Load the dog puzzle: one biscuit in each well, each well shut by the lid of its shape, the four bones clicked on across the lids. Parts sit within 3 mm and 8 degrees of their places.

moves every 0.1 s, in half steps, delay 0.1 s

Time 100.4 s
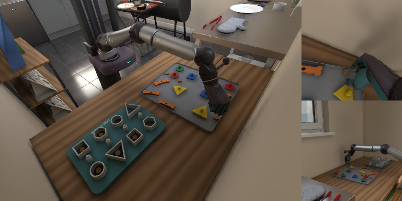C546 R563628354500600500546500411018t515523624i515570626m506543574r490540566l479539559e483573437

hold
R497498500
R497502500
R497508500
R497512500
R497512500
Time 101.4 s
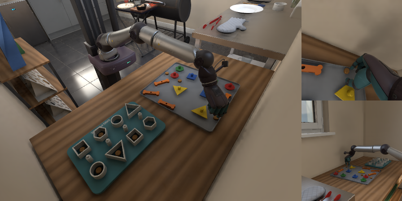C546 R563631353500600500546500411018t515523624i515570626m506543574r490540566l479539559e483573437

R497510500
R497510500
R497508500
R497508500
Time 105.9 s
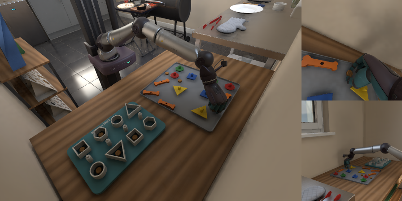C546 R568637363500600500546500411010t515529625i515565626m506543574r490540566l479539559e486570443

Rt500504499i501493498
Rt500509497i501490496m500500497r500500497l500501498
Rt501513496i502488496l501500497
Rm500500497r500500497
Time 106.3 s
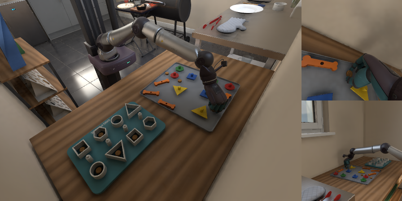C546 R567637363500600500546500411009t515529625i515562626m506543574r490540565l479539559e486570443

R496488502t501513497m500500497r500500497l501501497
R494468501t501512497m500500497r500500497l501500497
R483440500m500500497
R461418497m500500497r500500497l500500498
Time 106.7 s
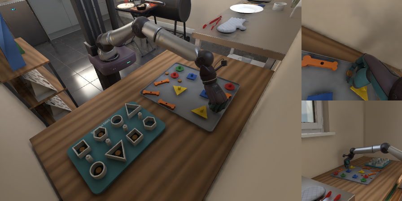C546 R567636363500600500546500411008t515529624i515562625m506544569r490540561l479540555e486569444

R434414493
R409426490m500500497r500501497l500501498
R392448487
R382468487m500500497
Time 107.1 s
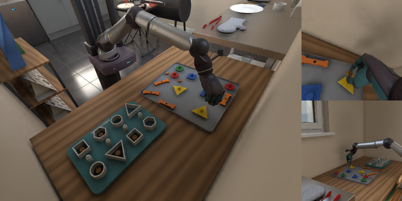C546 R558622362500600500546500411008t515529624i515562625m506544566r490540558l479540553e478556446

R377482487m500501498r499501499l500501499
R376490488
R374496487
R376498485t502512497m500501499r500502499l500501499
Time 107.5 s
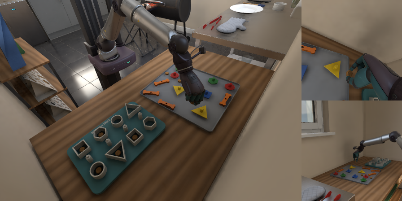C546 R537618359500600500546500411009t515529624i515562625m506544563r490541557l479541551e466542448

R376498485
R377498487
R376498488
R376498488
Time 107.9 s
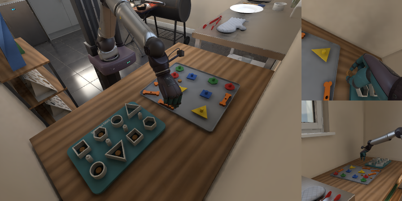C546 R514618356500600500546500411009t516529624i515562625m507545563r490543556l478542551e453534448

R376498485
R376498485502502501500
R377498487
R376500488
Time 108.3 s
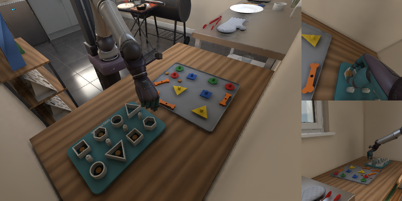C546 R492618353500600500546500411009t516529624i515562625m507545563r490543556l478542551e440530449

R376498488
R377498487
R384500487
R395504489
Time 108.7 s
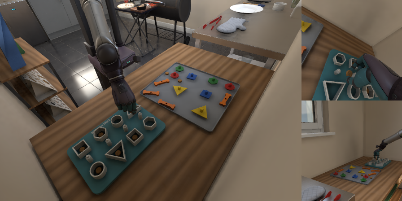C546 R470618351499600500545500411009t516529624i515562625m507545563r490543556l478542551e429527449

R417510493
R446514496
R474518499
R490520500
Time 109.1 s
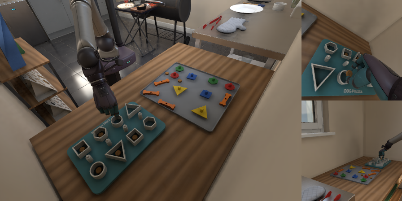C546 R455619349499600500545501411009t516529624i515562625m507545563r490543556l478542551e421527448

R497516500
R499510502498500499500
R499504502
hold
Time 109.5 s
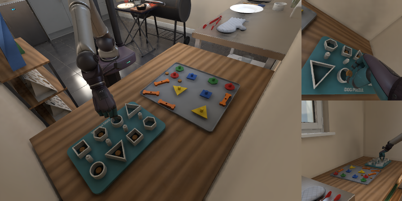C546 R454622349499600500545501411009t516529624i515562625m507545563r490543556l478542551e420528447

Rt500513496
hold
hold
hold
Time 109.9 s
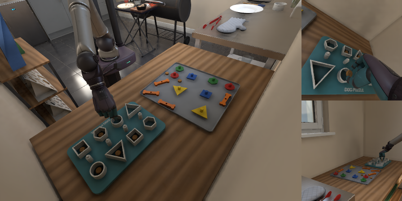C546 R453623349500600500545500411009t516530624i515562625m507545563r490543556l478542551e420528447

hold
R500498503
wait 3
R500510503
R500518503
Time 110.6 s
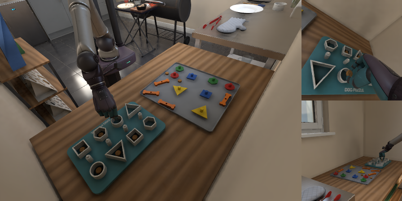C546 R454623349500600500545500411009t516530624i515562625m507545563r490543556l478542551e420528447

R499522502
R499516502
R499510502
hold
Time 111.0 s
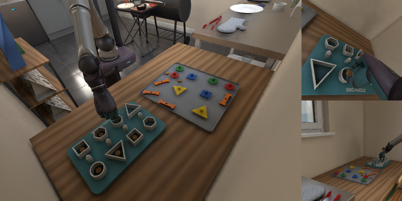C546 R454626349500600500545500411009t516530624i515562625m507545563r490543556l478542551e420529445

hold
hold
Rt500509498i501491498
Rt500503499i500497499
Rt500499500i500501500
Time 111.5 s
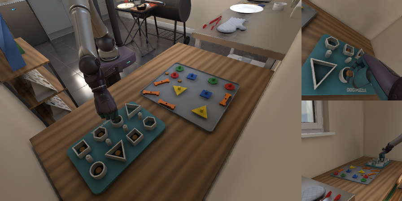C546 R454627349500600500545500411009t516530624i515563626m507545563r490543556l478542551e420529445

Rt500497500i500503500
Rt500495500i500505500
Rt500494500i500506500m500499505r500498504l500498504
Rt500497500m500498507r500499504l500499503
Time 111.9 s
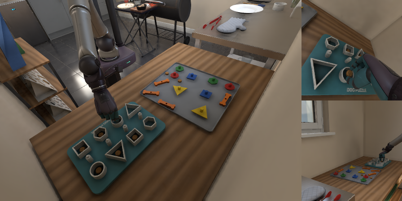C546 R454627349500600500545500411013t515528624i515565626m507545562r490543556l478542551e420529445

Ri500502500m500499508r500498507l501498506
R499496502m500498505r500500504l500499502
Rm500499504r500500504l500500502
Rm500500502r500500502l500500502
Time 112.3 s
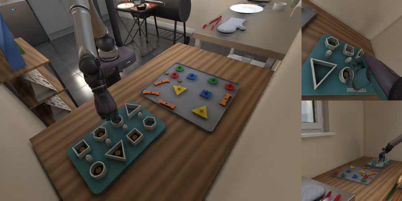C546 R454627349500600500545500411018t515524624i515570626m507543571r490541562l478540556e420529445

Rm500501502r500500502
hold
Rm500501502r500499501l500500502
Rr500499501
Rl501500501
R500494503r500500501
R502478504
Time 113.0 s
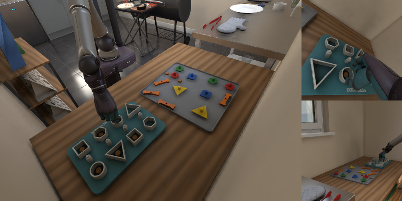C546 R454626349500600500545500411018t515524624i515570626m507544574r490540565l478540559e420529445

R510458510
R532448530500496500500
R559448554501492498500
R581464572501486498500
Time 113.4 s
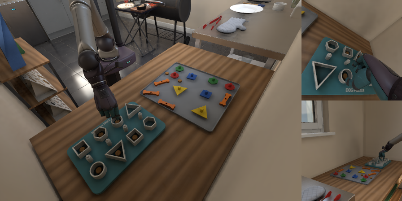C546 R456621350500600500546500411018t515524624i515570626m507544574r490540566l479540559e421527449

R591480582500482500500
R596492585500478500500
R598496587500478500500
R596498585500478500500
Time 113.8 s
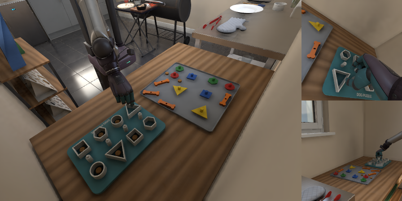C546 R471616364500600500555500416018t515524624i515570626m507544574r490540566l479540559e424523458

R596500585500478500500
R596498585500476500500
R596498585503476500500
R596498585501478498500
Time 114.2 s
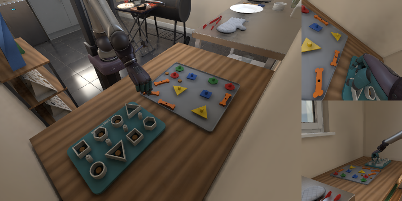C546 R489616380500600500566500425018t515524624i515570626m507544574r490540566l479540559e427521463

R595500587500478500500
R595500587500478500500
R596498585500478500500
R596498585501478498500
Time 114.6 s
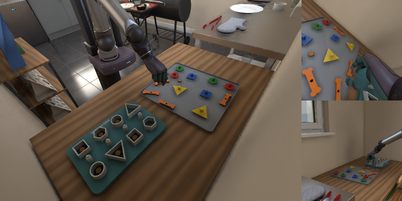C546 R504616393500600500575500433018t515524624i515570626m507544574r490540566l479540559e431521467

R596500585501476498500
R595510584500476500500
R590522581500478500500
R573538566500478500500
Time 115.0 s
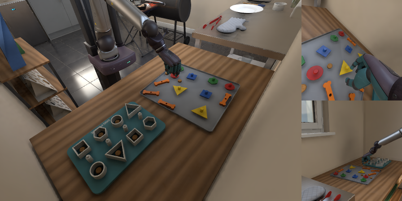C546 R524617411500600500584500446018t515524624i515570626m507544574r490540566l479540559e436521467

R551550549501478498500
R528550527501482498500
R509540511501486498500
R500524503
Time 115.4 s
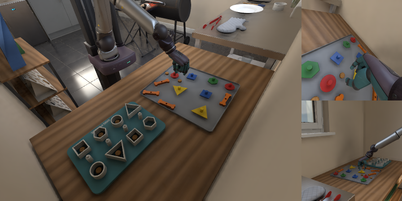C546 R535625420499600500591501458018t515524624i515570626m507544574r490540566l479540559e443524463

R499514502
hold
hold
hold
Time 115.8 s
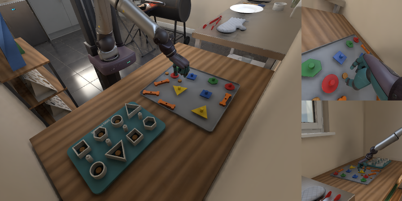C546 R536628421500600501592501461018t515524624i515570626m507544574r490540566l479540559e444526460

hold
hold
R496498499
R494498498
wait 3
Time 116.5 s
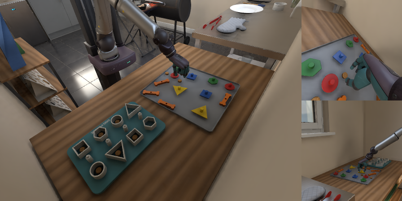C546 R535628421500600501592501461018t515524624i515570626m507544574r490540566l479540559e444526460

R499512502
R499526502
R497538500
R497540500498500499500
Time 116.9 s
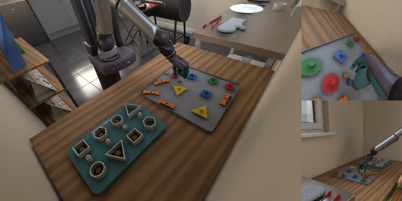C546 R535631421500600501592501461018t515524624i515570626m507544574r490540566l479540559e445526459

R497534500
R497524500
R497512500
R497504500
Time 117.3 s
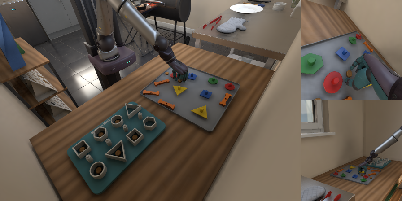C546 R535637421500600500592500461018t515524624i515570626m507544574r490540566l479540559e448528457

hold
hold
Rt500504500i500494500
hold
Ri500493499
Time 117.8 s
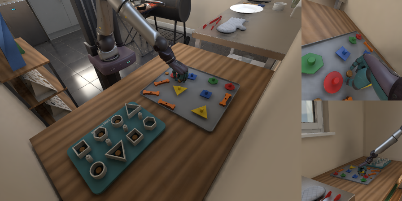C546 R535637421500600500592500461016t515526624i515569626m507544574r490540566l479540559e448528457

Rt500504500i501493499
Ri501494500
Rt500501500i499500500
Rt500503499i500497499m500500499r500500499
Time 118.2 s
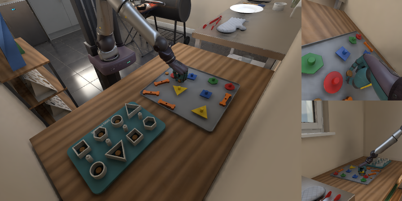C546 R535637421500600500592500461011t516528624i515564626m507544575r490540566l479540559e448528457

Rt500507498i501493497m500500497r500500497l500500498
Rt501511497i502489496
Rm500500497r500500497l500500497
R497488500m500500497r500500497
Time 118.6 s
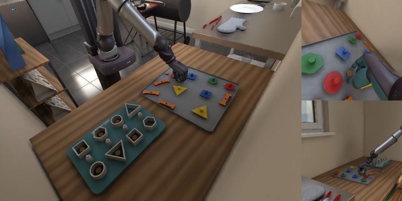C546 R535638421500600500592500461009t516529624i516562625m507544572r490540564l479540557e448528457

R497468498m500500497r500500497l501501498
R492440487m500500497r500500497l501501498
R482418470500504500500m500500497r500500497l500501498
R467416450500508500500
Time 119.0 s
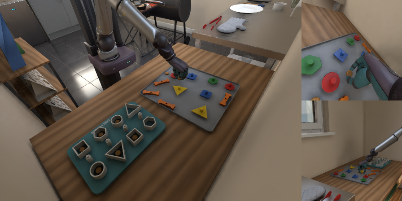C546 R535631419500600500592500461009t516529624i516562625m507544568r490540560l479541555e445527458

R455428429500514500500m500500497r500501497l500500498
R446448413500516500500
R441466404500518500500m500500497l500501498
R438480400500518500500
